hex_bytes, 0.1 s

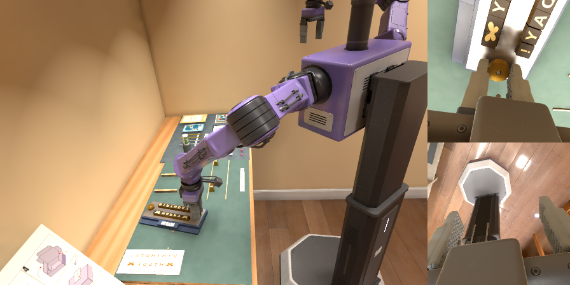R 414 231 1244, 0 100 0, 83 0 55, 94. L -134 674 677, 0 100 0, 19 0 98, 26. Base. Camera 729, -6 50 86, 99 11 0

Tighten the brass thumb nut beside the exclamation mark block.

800800800800800800000800800800800800800FFF800800800
